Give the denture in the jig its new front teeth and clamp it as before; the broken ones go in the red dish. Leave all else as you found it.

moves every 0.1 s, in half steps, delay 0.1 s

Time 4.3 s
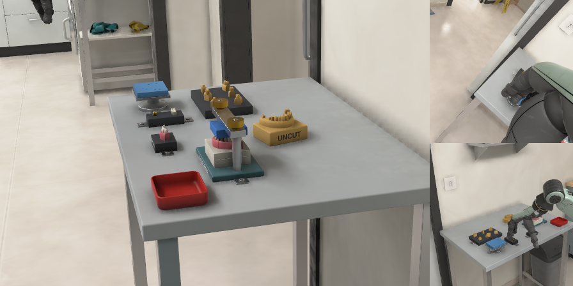C520 R384567660500600500593500536115t519487648i527625649m505626650r484626645e353556573

hold
Rm500498500
Ri497500500m500477498r500488501
Ri495500500m501448482r500451492
Ri493500499m502436455r502430465
Rm502453450r503440438
Rm502480464r504472445
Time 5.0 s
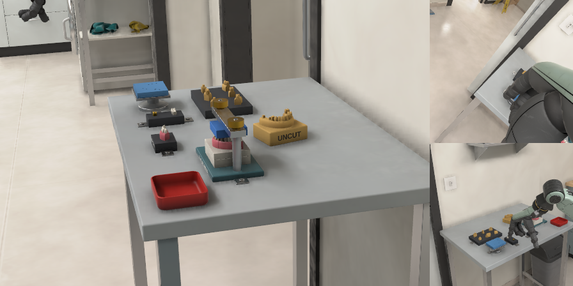C520 R384567660500600500593500535082t519487647i520621650m507555603r487549598e353556573

hold
Rm500498492r500500491
Ri500501500m500500494
R510498490500502500500t500503501i500497500m500500496
R526496474500504500500t500507501i500494500
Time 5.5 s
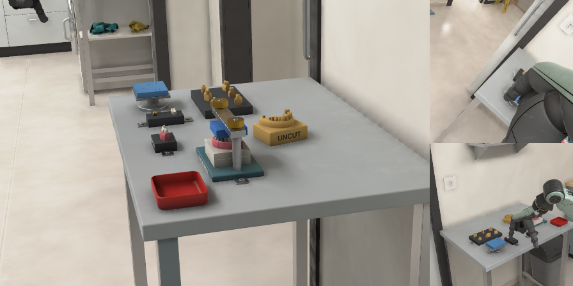C520 R385567659500600500594500535078t520488648i520618650m508553590r487548580e353556573

R546496457500506500500t500510501i500491500
R565500441500508500500t500511500i500490500
R575504431500508500500t500510500i500490500
R577506427500508500500t500510500i500489500
R577506427497508500500t500511500i500489500
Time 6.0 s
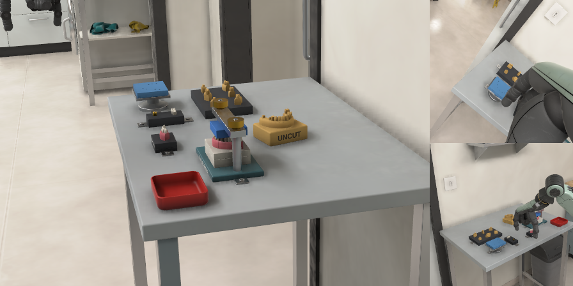C520 R402567644500600501596500528056t520503649i520604650m508553590r487548580e361564564

R576506429497508500500t500511500i500489500
R576508429498508499500t500511500i500489500
R576508429498508499500t500510500i500490500
R576508429500508500500t500510500i500495500
R577510427500508500500t500499500
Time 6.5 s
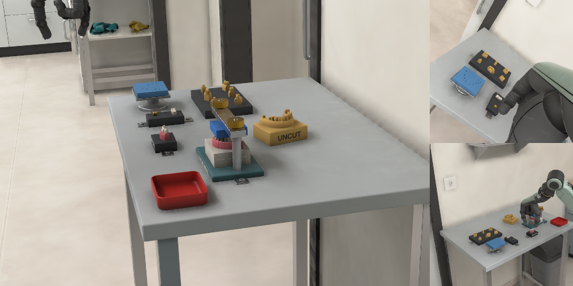C520 R423569624500600500598500521031t520520649i520588650m508552590r487548580e371570554

R576510429498506499500t500512498i501485497m500500498r500500498
R576510429498506499500t499500500i500498500m500500501r500500499
R576508429500508500500t500504500i499501500m500500501
R576510429500508500500t500500501m500500501r500500501
R576510429498508499500
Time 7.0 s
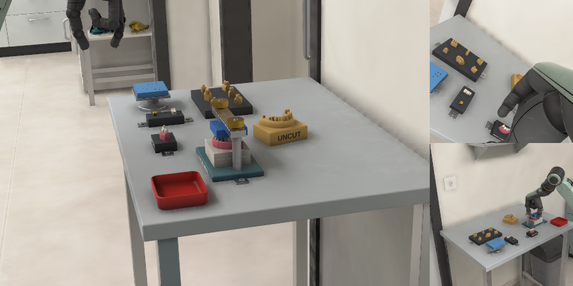C520 R445572604499600501599501515026t519524649i520586650m508552590r487548579e380573543

R576510429498508499500
R576510429500508497500
R576510429501508498500
R576510429500506500500
R574512428498506499500
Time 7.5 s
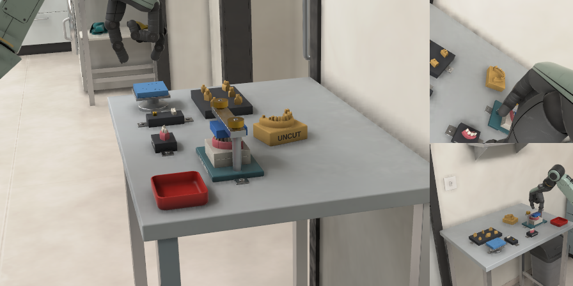C520 R468575582499600500600501508025t520526649i520586650m508552590r487548580e389574534

R576512429500508497500
R575512431500508500500
R576512429500508500500
R576512429500508497500
R573512430500506497500
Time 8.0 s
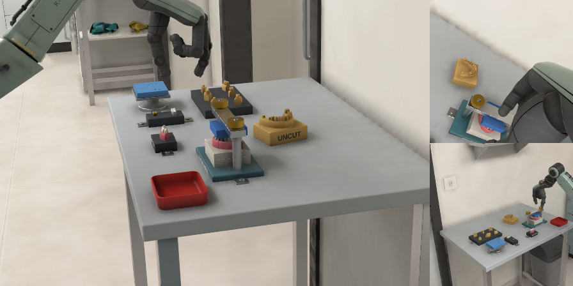C520 R487579564499600500600501501025t520526649i520586650m508552590r487548580e398573525

R573514430500508497500
R569514436
R559514446500506500500
R544512460
R529510474500502497500
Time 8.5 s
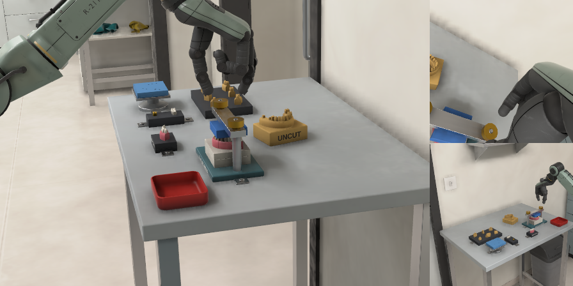C520 R505583547499600500600501496025t520526649i520586650m508552590r487548580e406570519

R515506486
hold
R500500500
hold
Rt500502500i500501500
R499510502
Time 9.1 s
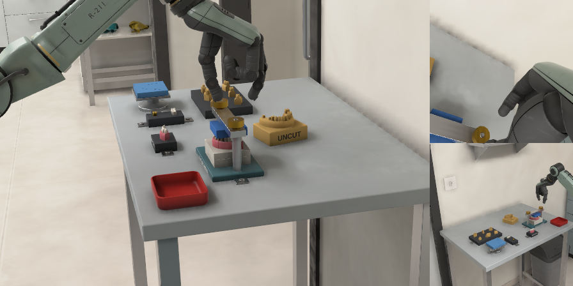C520 R506584546500600500600500495025t520526649i520586650m508552590r487548580e406570518

R498528503t500508499i500495500m500500499r500500499
R496542502t500501500i500499500m500500499r499500500
R496546502t500503500i500498500r500500499
R499538502t500508498i501492498m500500498r500500498
R500528500t500501500i500499500m500500501r501500500
